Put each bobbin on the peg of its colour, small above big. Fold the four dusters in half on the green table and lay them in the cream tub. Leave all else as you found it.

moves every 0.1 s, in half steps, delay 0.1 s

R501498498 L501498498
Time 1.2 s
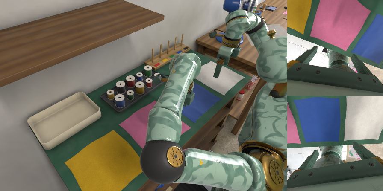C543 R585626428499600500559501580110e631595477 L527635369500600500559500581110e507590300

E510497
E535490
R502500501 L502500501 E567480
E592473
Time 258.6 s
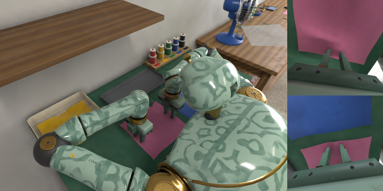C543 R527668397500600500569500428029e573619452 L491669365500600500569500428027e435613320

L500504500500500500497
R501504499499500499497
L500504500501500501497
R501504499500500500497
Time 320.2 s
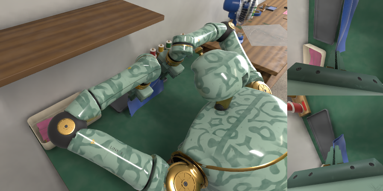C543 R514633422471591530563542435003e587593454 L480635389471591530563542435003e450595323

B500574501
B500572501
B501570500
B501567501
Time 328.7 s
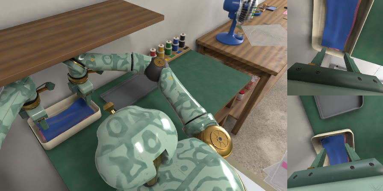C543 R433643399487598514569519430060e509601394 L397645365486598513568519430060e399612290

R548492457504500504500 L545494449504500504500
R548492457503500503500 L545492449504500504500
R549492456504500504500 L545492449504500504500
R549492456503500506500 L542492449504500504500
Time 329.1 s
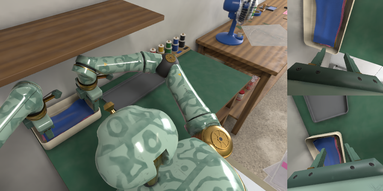C543 R442642390483597517568524431060e518600399 L406644355483597517568524430060e394610281

R549490458504500504500 L542494449504500504500
R550490460504500504500 L540494447504500504500
R550490460506500506500 L539492446504500504500
R550492460506500506500 L539492446504500504500
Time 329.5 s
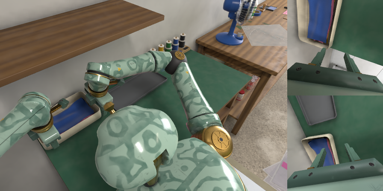C543 R452640382479596521567530432060e526599402 L414642345479595521567530432060e392606273

R550490460506500506500 L540492447506500506500
R549490461504500504500 L539492449506500506500
R543492467504500504500 L532492456504500504500
R534494474503500503500 L526494464503500503500
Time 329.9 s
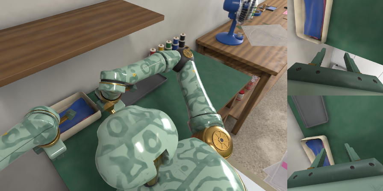C543 R463639374475593525565535433060e532597403 L422640334475593525565536433060e391601266

R522496483501500501500 L518498476
R514496489 L511498486501500501500
R507498493500500500500 L506498494
R503498497 L503498497
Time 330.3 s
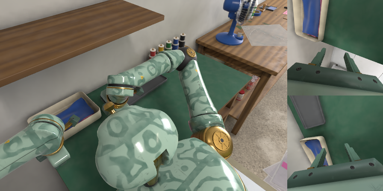C543 R467638370474593526565537434060e535596403 L425640330474593527565538434060e391599263

hold
hold
hold
hold
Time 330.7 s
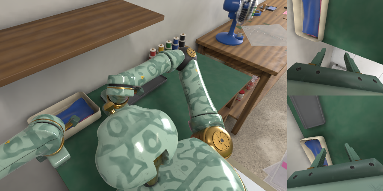C543 R467638370474593526565537434060e535596403 L426640330474593527565538434060e391598263

hold
hold
hold
hold
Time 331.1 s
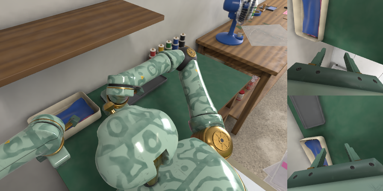C543 R467638370474593526565537434060e535596403 L426640330474593527565538434060e391598263

done
